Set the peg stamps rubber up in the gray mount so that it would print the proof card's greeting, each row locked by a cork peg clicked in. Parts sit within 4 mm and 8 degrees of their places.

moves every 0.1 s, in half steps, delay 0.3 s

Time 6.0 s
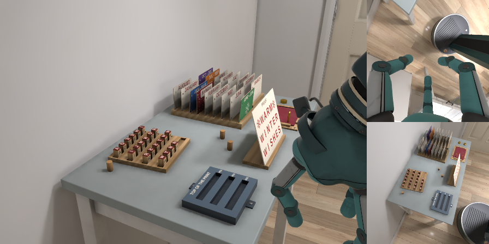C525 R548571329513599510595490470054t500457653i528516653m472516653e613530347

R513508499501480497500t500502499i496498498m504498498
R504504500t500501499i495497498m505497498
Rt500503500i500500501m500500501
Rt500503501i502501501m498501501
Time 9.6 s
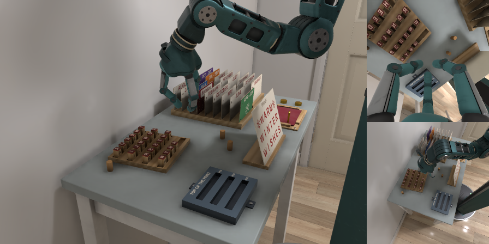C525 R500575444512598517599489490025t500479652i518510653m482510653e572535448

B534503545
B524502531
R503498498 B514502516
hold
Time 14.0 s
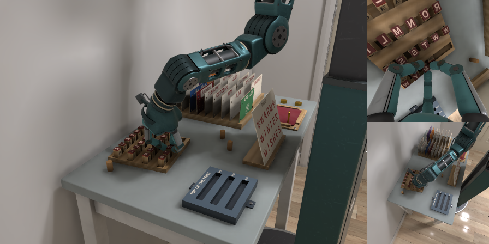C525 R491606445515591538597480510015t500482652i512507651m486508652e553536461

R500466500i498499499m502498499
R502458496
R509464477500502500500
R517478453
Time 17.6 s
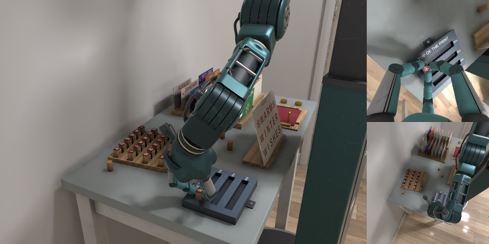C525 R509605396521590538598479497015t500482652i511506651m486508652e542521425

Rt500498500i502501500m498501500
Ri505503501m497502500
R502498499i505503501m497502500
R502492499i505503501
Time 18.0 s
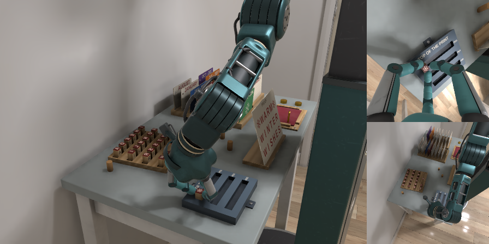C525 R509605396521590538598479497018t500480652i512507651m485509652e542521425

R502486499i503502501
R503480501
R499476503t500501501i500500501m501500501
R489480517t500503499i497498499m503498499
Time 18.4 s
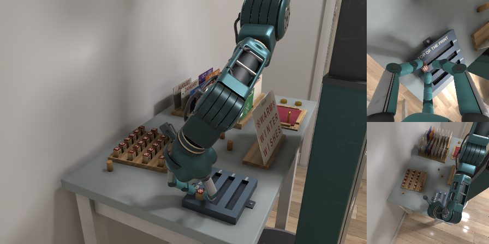C525 R509604395521590538598479497025t500478652i517510652m482510652e543521426

R477486534500498500500t500501500i499499500m501500500
R460492563500496500500
R442494586500494500500
R436496595498494501500
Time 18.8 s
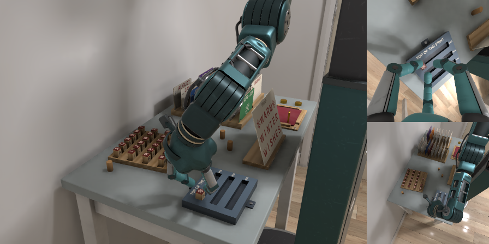C525 R509600396520590538598479497026t500479653i519511652m482511652e544523429

R434498596498494501500
R436500595500494500500
R436502595500494500500
R436506595498494501500
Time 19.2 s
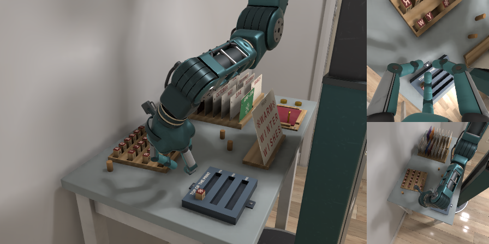C525 R497598413519591538598479501024t500480652i517510652m483510652e544529442

R438506594499494503500
R441508588501494502500
R447510579500494500500
R461510557
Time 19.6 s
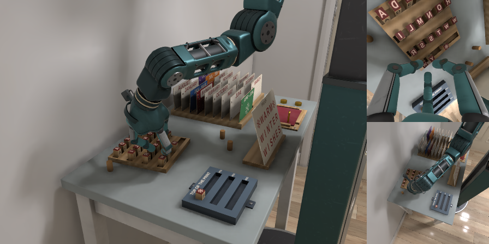C525 R482599434518591537598479505024t500480652i517510652m483510652e542532452

R477508534499498503500
R490504514
hold
hold
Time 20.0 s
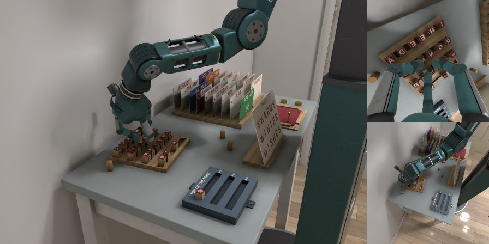C525 R471601451517591537597479509024t500480652i517510652m482510652e538531457

R500510500
R500520500
R500520500
R500516500500498500500
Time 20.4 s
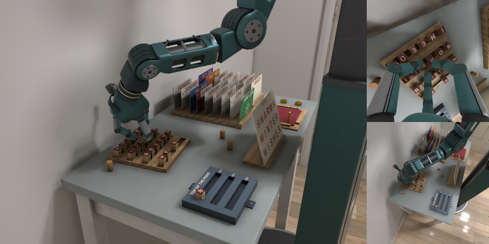C525 R470602453515591537597480509024t500480652i517510652m482510652e538531458

R500510500
Rt500502500i498499500m501499500
R500502500i498499499
Rt500503499i496498499m503498499
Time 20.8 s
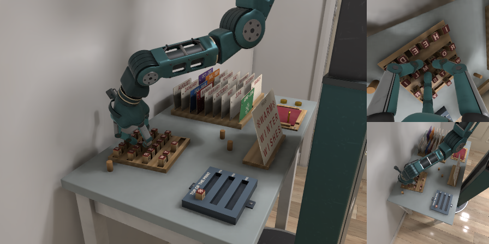C525 R470606453515591538597480510024t500480652i517510652m482510652e537531458

Rt500503499i496498499m503498499
Rm503498499
hold
hold
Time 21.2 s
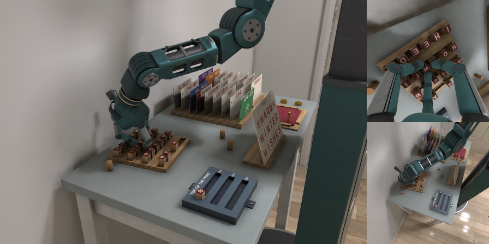C525 R470606453515591538597480510021t500481652i516509652m484509652e537531458

hold
Rt500502499
R501496502m502498499
R501486502
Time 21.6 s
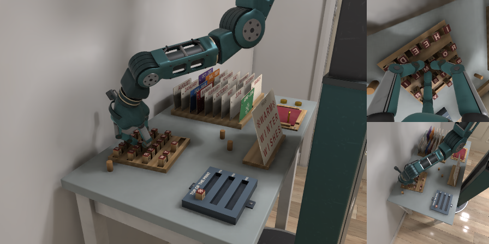C525 R470606453515591538597480510017t500482652i513508651m485509651e537531457

R500472500m502498499
R500460500i499499500m502498499
R508462490500502500500
R523474473
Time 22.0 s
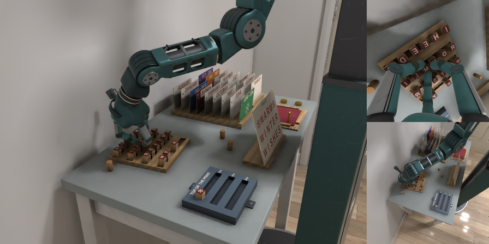C525 R470605453515591538597480510016t500483651i513507651m485509651e537531458

R543484445502504499500
R565488414502506499500
R577492396502506499500
R582494392502506499500
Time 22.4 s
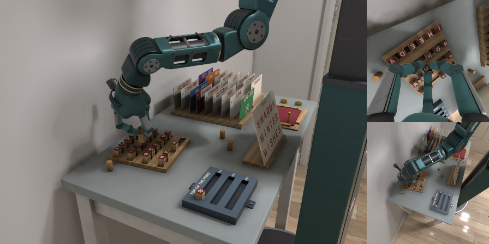C525 R472597450515592537598480509016t500483651i512507651m485509651e540532458

R584498391502506499500
R582500392501508497500
R578502397501508497500
R573506404501506497500
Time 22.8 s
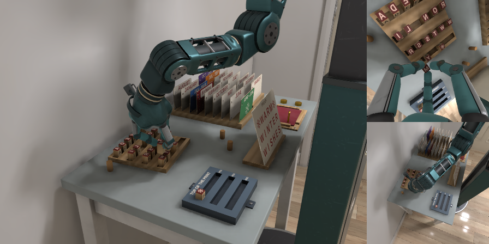C525 R488595430517591538598480505016t500483651i512507651m485509651e545532452

R559508422501504497500
R541508449499504498500
R521508474
R506504491
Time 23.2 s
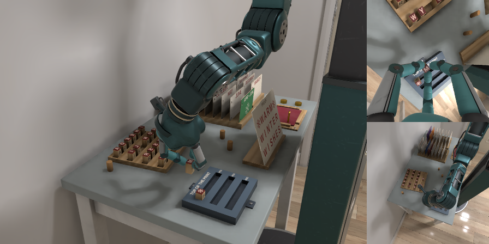C525 R503596410519590538598479500016t500483651i512507651m485509651e547529440

hold
R498498501500500500500
hold
R500506500
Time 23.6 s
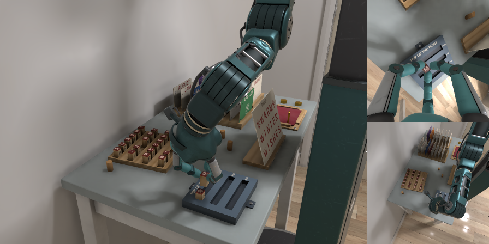C525 R511597400520590538598479498016t500483651i512507651m485509651e547527434

R500520500500502500500
R498524501
R498520501500502500500
R498516501
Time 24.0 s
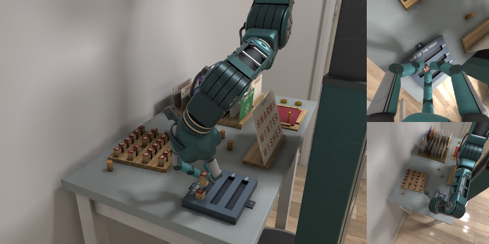C525 R511598400520590538598479499016t500483651i512507651m485509651e547527434

R500512500
R500512500
R502512499
R499510498
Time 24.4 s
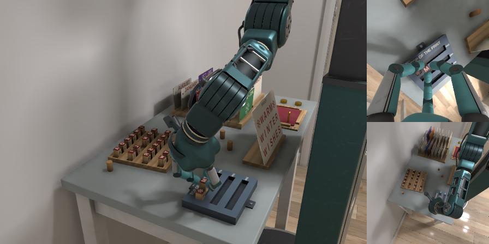C525 R511602400521590538598479497016t500483651i512507651m485509651e546526433

R498506497
R498504497
hold
hold
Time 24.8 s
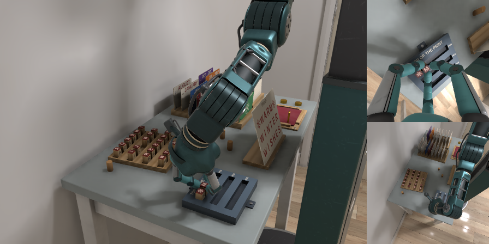C525 R511605400521590538598479497015t500483651i512507651m485509651e545525431

hold
Rt500501500m501499500
Rt500501500m501500500
Rt500499500i501501500m499501500
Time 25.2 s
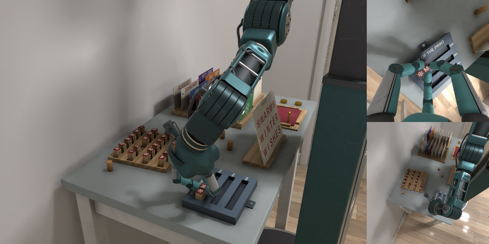C525 R510605399521590538598479497015t500483651i512507651m485509651e545524431

R502498499t500498500i502501500m498501500
R502494499t500497500i503502500m498501500
R502490499m498501500
R500484500i504503501
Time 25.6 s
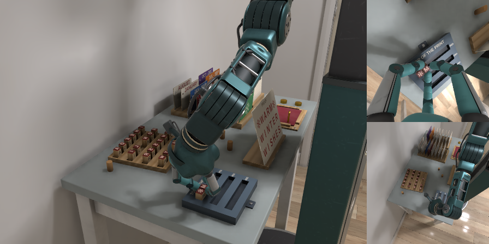C525 R510605399521590538598479497016t500482652i512507651m485509652e545524431

R500476500t500499500i504502501
R495476511497504499500t500500501i502501501
R487484531490512499500i501501501m500500501
R473490564482524502500
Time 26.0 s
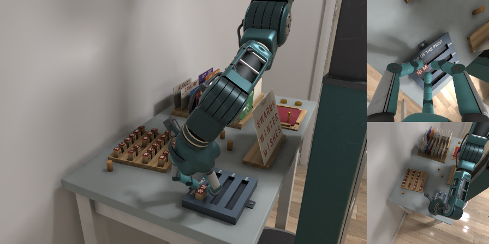C525 R511603399521590538598479497022t500480652i515509651m482510652e546525431

R456492599473536503500
R447494622467544505500
R446496628466548511500
R446498625468548514500
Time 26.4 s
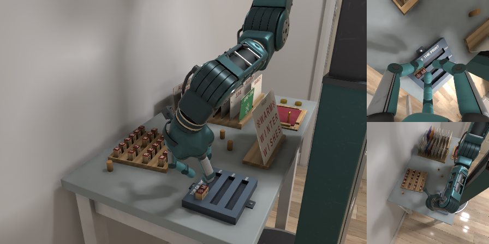C525 R507599406523593529597479489025t500479653i517510652m482510653e547530441

R448500624469546516500
R447504622471546517500
R447506622473548521500
R447508619474546522500
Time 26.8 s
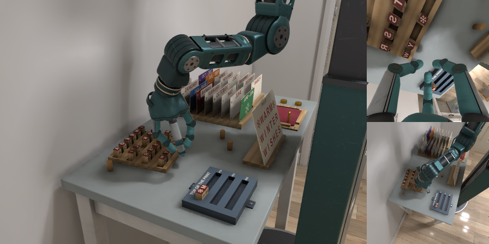C525 R496598432522598496590478461024t500480653i518510653m482510653e555536463

R452510611477542523500
R461512589484534520500
R474512558492524513500
R484508530496512508500
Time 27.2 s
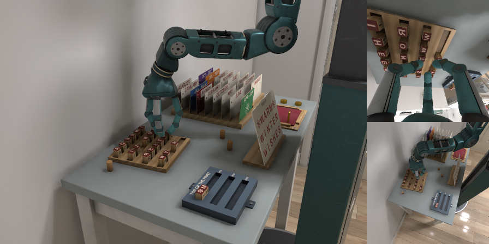C525 R484599458502595469574478437024t500480653i518510653m482510653e562537470

R492504510501504504500
hold
R500500500
R500500500500500500500
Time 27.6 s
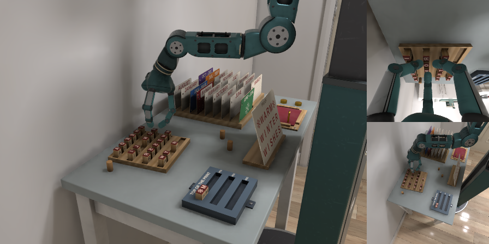C525 R478601472486591461564479426024t500480653i518510653m482510653e562537471

R500506500
R498516501
R498520501
R497518499
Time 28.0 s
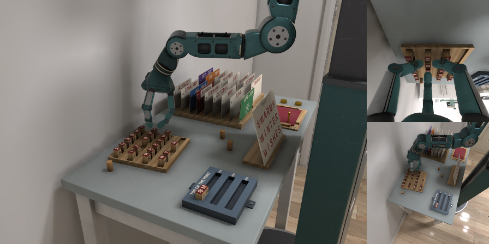C525 R477602472485591462564480425024t500480653i518510653m482510653e562537471

R500512500
R500506500
Rt500502499i499499499m502499499
Rt500504498i495497498m505497498
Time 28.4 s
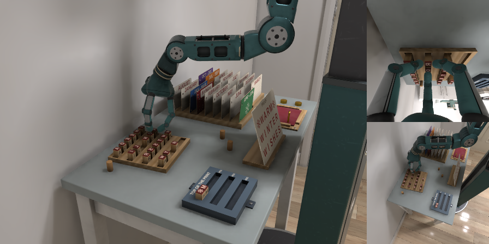C525 R477605472485591462563480425024t500480653i518510653m482510653e561537471

R500500500t500503500i498499500m502499500
Rt500501499i498499499m502499499
Rt500502499i498499499m502499499
Rt500503499i496498499m504498499
